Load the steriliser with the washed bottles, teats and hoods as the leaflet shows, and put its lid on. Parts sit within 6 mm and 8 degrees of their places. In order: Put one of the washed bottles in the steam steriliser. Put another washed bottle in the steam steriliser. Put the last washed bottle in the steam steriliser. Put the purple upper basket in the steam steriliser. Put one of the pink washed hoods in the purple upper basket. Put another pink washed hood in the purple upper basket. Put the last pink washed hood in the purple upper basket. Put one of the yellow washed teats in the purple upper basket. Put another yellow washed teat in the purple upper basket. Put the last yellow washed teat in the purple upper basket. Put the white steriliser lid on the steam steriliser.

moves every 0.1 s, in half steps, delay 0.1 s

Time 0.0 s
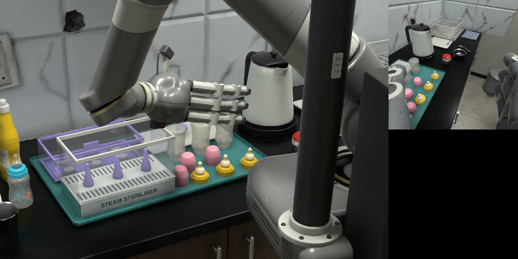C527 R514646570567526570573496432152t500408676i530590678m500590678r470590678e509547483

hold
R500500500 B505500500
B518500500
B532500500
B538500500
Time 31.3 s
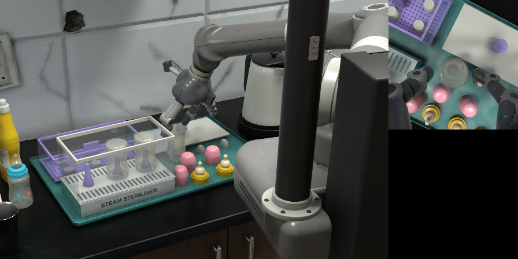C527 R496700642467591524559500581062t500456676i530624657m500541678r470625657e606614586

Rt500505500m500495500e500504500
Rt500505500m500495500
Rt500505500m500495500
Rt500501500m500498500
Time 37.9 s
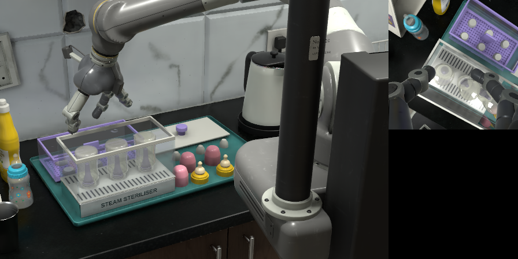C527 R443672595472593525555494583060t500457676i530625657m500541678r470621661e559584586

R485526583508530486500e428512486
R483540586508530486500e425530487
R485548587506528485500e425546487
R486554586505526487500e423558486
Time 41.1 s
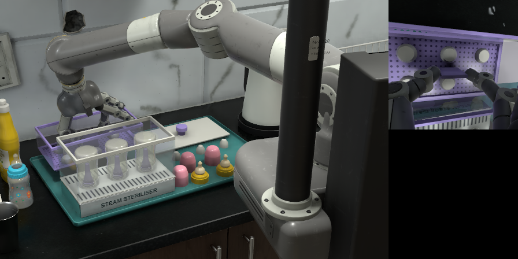C527 R437700636509592538583472548041t500466676i530612667m500530678r470611668e520610575

R508400484i500492505e527440505
R512402477500500500500i500492504r500496502e528440506
R520410467r500496502
R526416455499500502500i500496502r500496502
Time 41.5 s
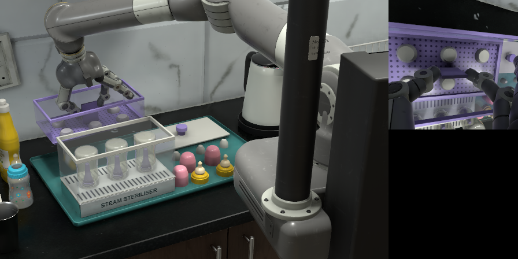C527 R439679633508592539583472548041t500466676i530602673m500530678r470604672e526596577

R535432439501500503500i500495502r500496502
R542452425501502503500
R547474416501502503500r500497501e554438497
R548488414e550448495
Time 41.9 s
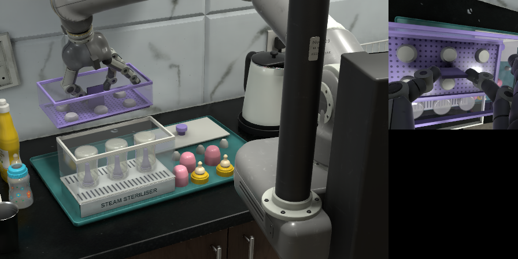C527 R446664620506591540584474548041t500466676i530596676m500530678r470599675e537579577

R549500417499500502500r500497501e540454492
R543506423501500503500e532462490
R533516443e519480494
R519522465
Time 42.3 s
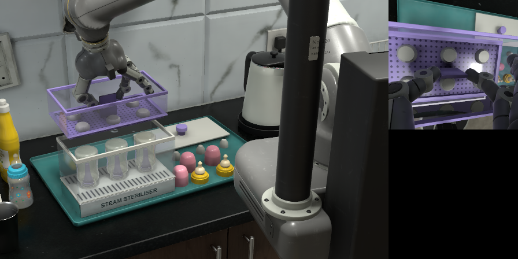C527 R456664602503591542585475547041t500466676i530595676m500530678r470596676e547568576

R508516484
hold
hold
hold
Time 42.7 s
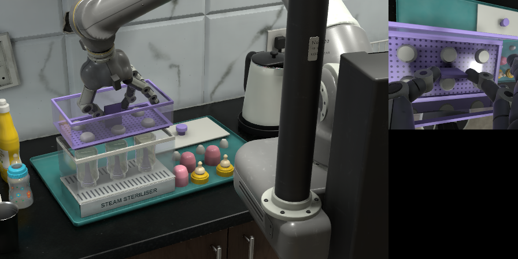C527 R459667597504591542585475547041t500466676i530595676m500530678r470595676e548567575

R502516501498500504500
R502528501497500505500
R504526500497500505500
R505516498
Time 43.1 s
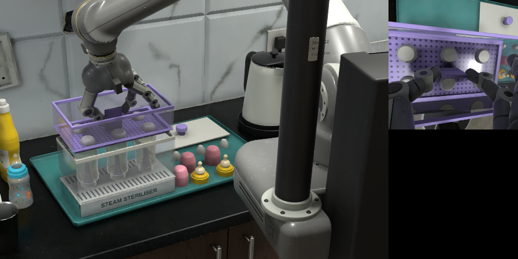C527 R459670598502591541585477547041t500466676i530595676m500530678r470595676e549569576

R508508498
R508504498498500499500
R504504500496500495500
R498508504495500493500
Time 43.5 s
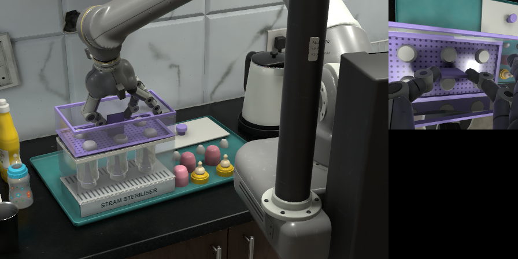C527 R461673597501592540585478548041t500466676i530595676m500530678r470595676e550570577

R494510503495500493500
R492510502497500494500
hold
hold
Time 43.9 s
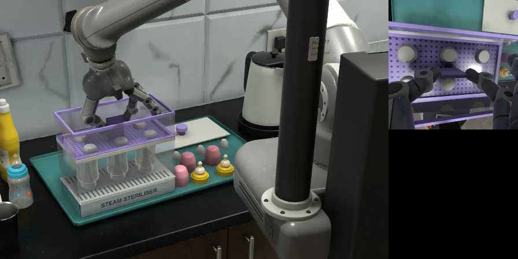C527 R460675598506593536584476548041t500466676i530595676m500530678r470595676e547572578

hold
Rt500507498m500492498
R500498500t500502500m500497500
Rt500499500m500501500
R500496500t500498500m500502500
Rt500497500m500503500
Rt500496500m500504500
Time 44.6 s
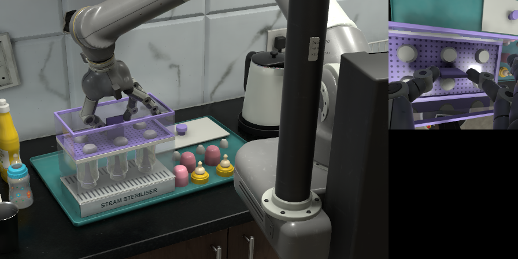C527 R460675598506593536584475548044t500465676i530595676m500532678r470595676e546572577

Rt500495500i500514493m500505500r500514492
Ri500520489r500517491
Ri500522486r500516490
R500496500i500515489r500515490
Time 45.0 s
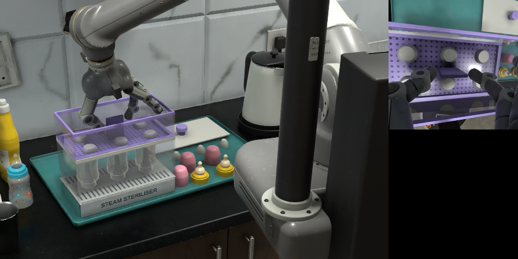C527 R460674598506593536584475548052t500461676i530602673m500537678r470602672e546572577

R500478500i500510492r500513490e509494500
R500460500500498500500i500506495
R503456499502490501500r500503497
R503458499503480504500i500502498r500504496
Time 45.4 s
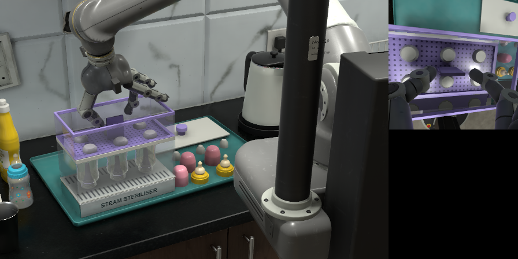C527 R459670598506593536584476549055t500460676i530622659m500538678r470621660e548570577

R504460500504472505500
R504458500504466505500e553492508
R504460500504466505500e558498510
R506462501503466506500e560502511
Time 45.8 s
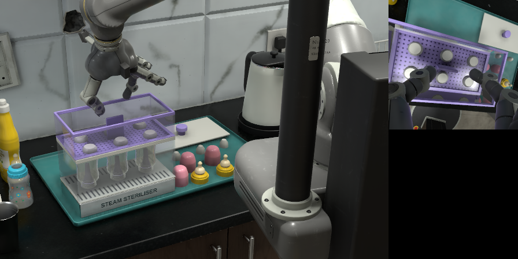C527 R460662598497592539575476562055t500459676i530624657m500538678r470621660e557567577

R512468502503466506500e569506512
R523472508503464506500t500502500m500499500r500504497e578516515
R533478511502464508500t500501500r500505496e590526514
R541484513502466508500r500503497e597534513
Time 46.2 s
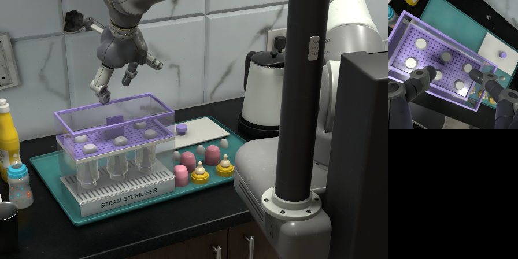C527 R462653598481590539554476581055t500460676i530624657m500538678r470622660e572568580

R546486516501466507500e599544510
R546486516501466507500r500501499e603552507
R548488516500466509500r500503497
R548490516501466507500
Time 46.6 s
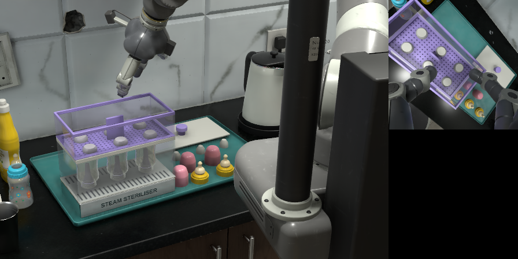C527 R470650601468588534535478591054t500460676i530624657m500537678r470622659e593577582

R548490516501466507500
R548488516498466508500e580574490
R547488518498466508500e569578489
R547488518498466508500e559574486
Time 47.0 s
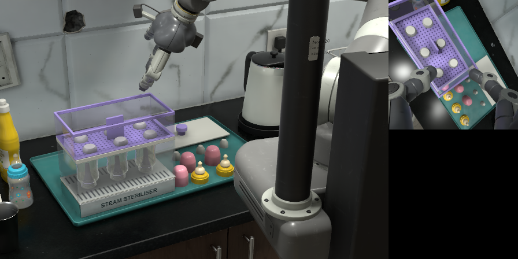C527 R482647605453585523508478597054t500460676i530624657m500537678r470622659e613592580

R547490518498464508500
R545496517497464505500
R542524518497468505500
R537558515497472505500
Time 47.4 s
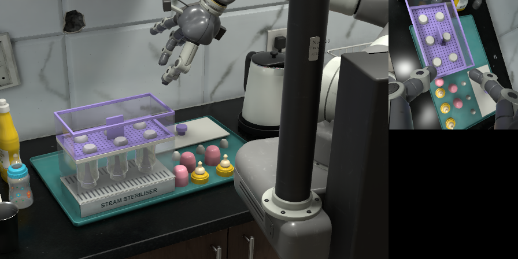C527 R491645608445583510485479597054t500460676i530624657m500537678r470622659e624607577

R527586510498480504500e516592488
R517600507499488502500e507592488
R510606503497492501500e503582486
R505608503e502574483
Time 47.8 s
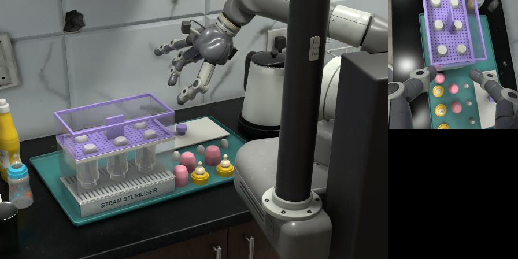C527 R498661611441581497467480592054t500460676i530624657m500537678r470622659e628627574

R505606503500498500500e499572481
R504606500e498572478
R503602499500498500500e500548482
R500594500e503522490
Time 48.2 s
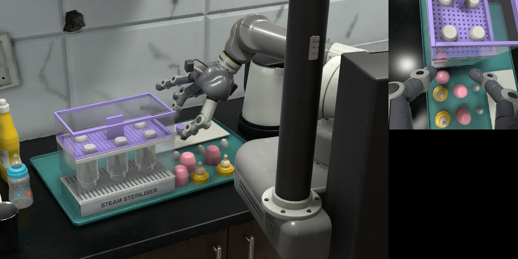C527 R500685611441580494465480592054t500460676i530624657m500537678r470622659e628643570

R502576501e505504496
R503554499e504492500
R502526501e504490502
hold
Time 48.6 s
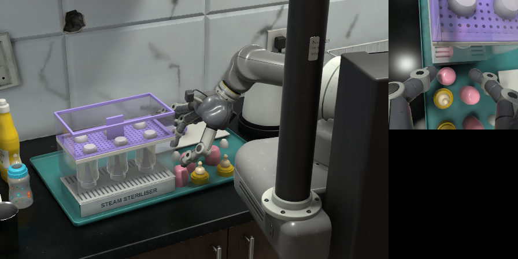C527 R500702611441580494464480591054t500460676i530624657m500537678r470622659e628646569

hold
hold
R500514500
R500532500e498502499
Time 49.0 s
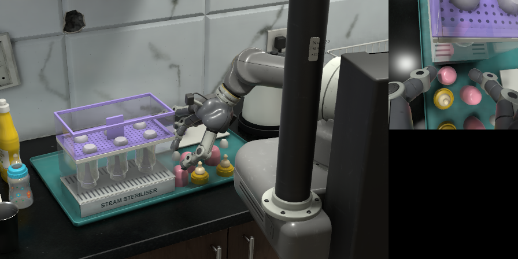C527 R500703611441580494464480591054t500460676i530624657m500537678r470622659e628645569

R500540500e498492504
R500540500t500505500m500496500r500503497e499498502
R501536498t500506500m500495500
R501530498t500506500m500495500e498504499
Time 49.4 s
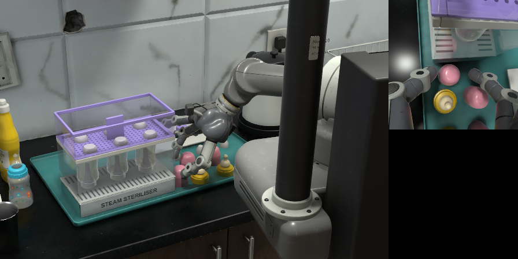C527 R500710611441580494464480591053t500460676i530624657m500537678r470622659e628645569

R500516500t500506499m500495500r500503497e498494504
R500506500t500506499m500495500
Rt500506500m500495500
Rt500501500m500499500
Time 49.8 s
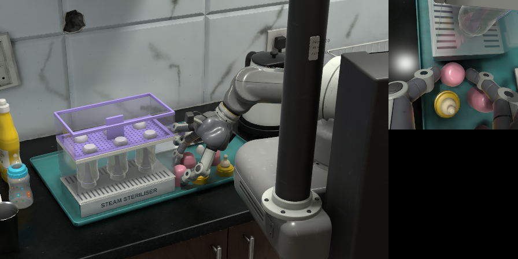C527 R500715611441580494464480591039t500468676i530624657m500530678r470621660e627646570

Rt500502499i500497503m500495498r500502498
Ri500495505r500499500
R500496500t500504499i500493506m500494499r500498501
R500474500i500493505r500499501
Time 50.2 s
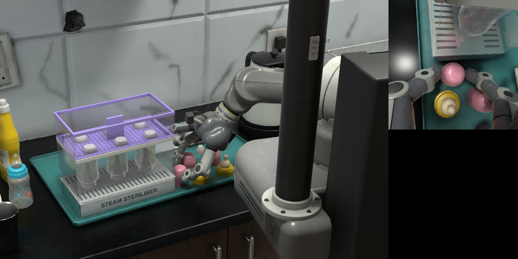C527 R500715611441580494464480591037t500469676i530623659m500529678r470619662e627646570

R500446500i500496503
R500418500i500495504r500502498e510450510
R500402500e510442510
R500392500500500500500e508434511
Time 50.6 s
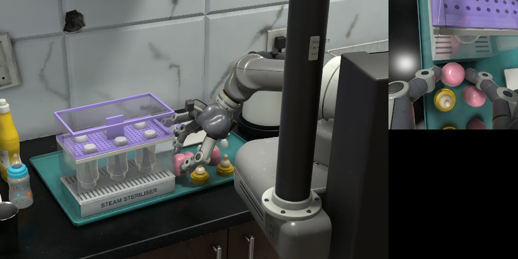C527 R500705611441580494464480591037t500469676i530616664m500529678r470616664e629639571

R498390499i500499500r500497502e506430510
R498392499r500495503e502434508
R498390499i500499500r500495503e502436505
R499390502500500500500e500432504
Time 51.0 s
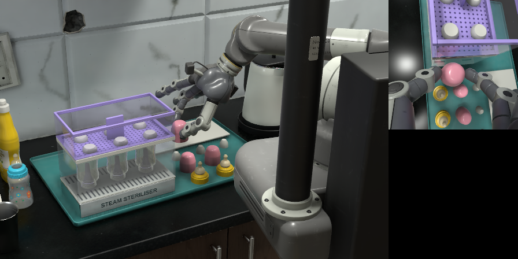C527 R500680611441580495465480591037t500469676i530612667m500529678r470614666e631623573

R497394501500502500500e496430503
R488402498498514499500e496426500
R478416495498524499500
R471444491499530502500
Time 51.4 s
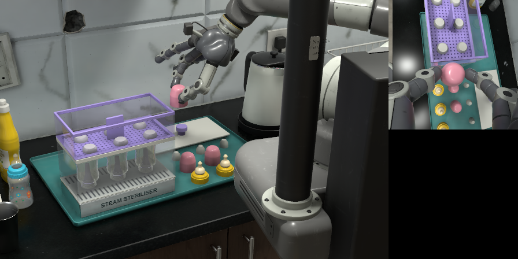C527 R499657611441581498469480593037t500469676i530611667m500529678r470611667e630607573

R468470492501536503500
R470488493502536501500
R468496492500536500500
R466500491499536502500
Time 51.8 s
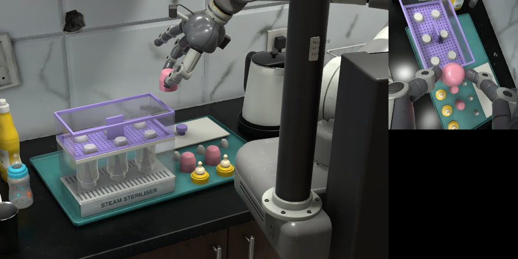C527 R492649610442581513494480598037t500469676i530611667m500529678r470611667e627591572

R466500491502536501500e457432500
R468500492502538501500
R468500492500538500500
R468500492500536500500
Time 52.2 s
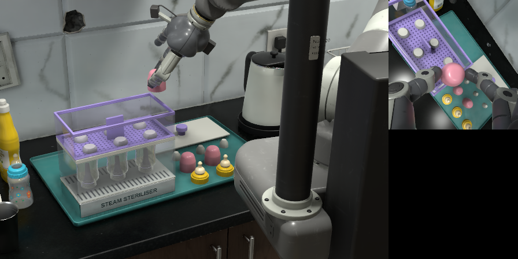C527 R485649608448580529522480595037t500469676i530611667m500529678r470611667e616575572

R467500494502536501500e427444497
R465500493502538501500e420450498
R466500491500538500500
R465500493500536500500
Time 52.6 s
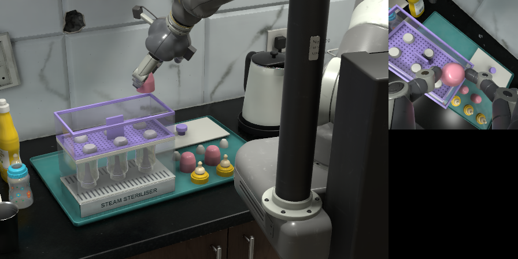C527 R478649607458580542548480586037t500469676i530611667m500529678r470611667e600562572

R465500493501536498500
R467500494501538498500
R465500493500538500500e409478488
R465500493500536500500e412488491
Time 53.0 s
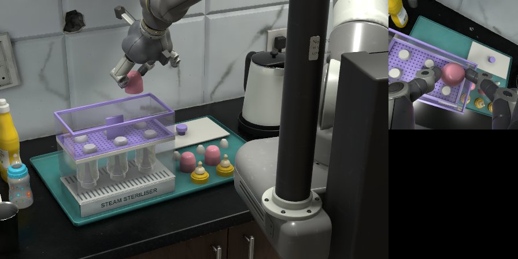C527 R470649606472580552570480569037t500469676i530611667m500529678r470611667e580553569

R466500496501536498500e411492489
R464500495501536498500
R464504492500536500500
R466508496500536500500
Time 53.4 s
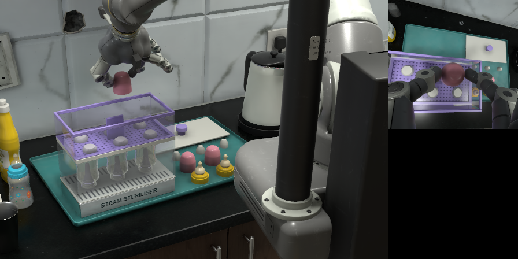C527 R463650605487580558586480546037t500469676i530611667m500529678r470611667e561551567

R470512497501534498500
R475520496501526498500
R484524496500516500500
R494516499500508500500
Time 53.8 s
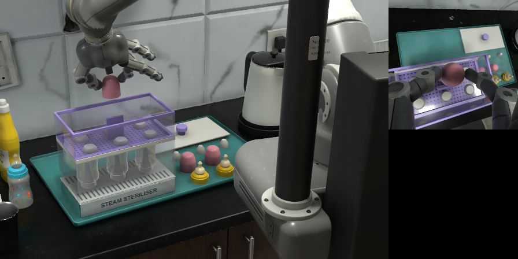C527 R456652604502580559595480524037t500469676i530611667m500529678r470611667e544553564

R500506500
hold
hold
R500520500501498503500e501514512
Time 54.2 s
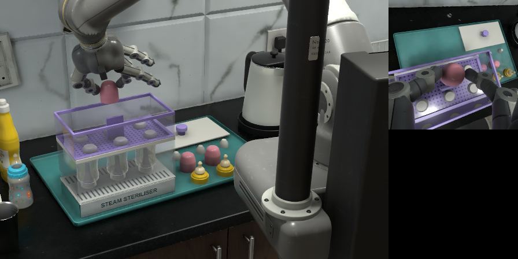C527 R456655604505580559596480520037t500469676i530611667m500529678r470611667e541555564

R500544500e495524518
R502562501501498503500e488530518
R500566500503498504500e484532517
R501558498e485530515
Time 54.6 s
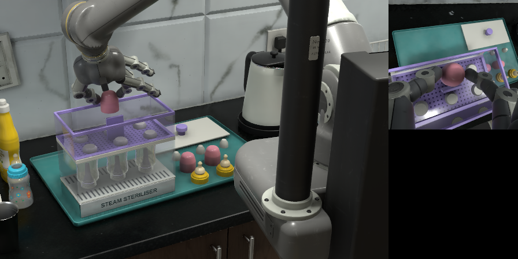C527 R456661604503580560596481521037t500469676i530611667m500529678r470611667e540559567

R501542498e488522510
R501528498e492516507
R501522498
R502520501
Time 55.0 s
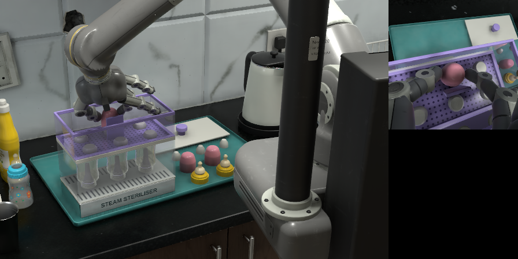C527 R456673604502580561596482521037t500469676i530611667m500529678r470611667e537565569

R502516501
R500510500
hold
hold
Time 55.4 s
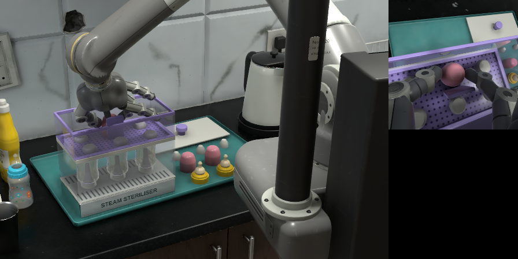C527 R456677604501580561596482521037t500469676i530611667m500529678r470611667e536566570

hold
R500498500t500501500m500497499
R500496500t500501500m500499500
Rt500499500m500502500
Rt500497500m500503500
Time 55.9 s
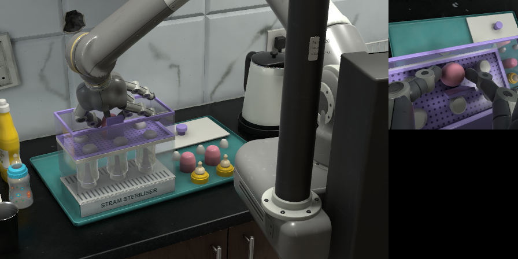C527 R456676604501580561596482521038t500469676i530611667m500530678r470611667e536566570

R500498500
Ri500504497r500505497
Ri500509494r500509494
Ri500510493r500510493
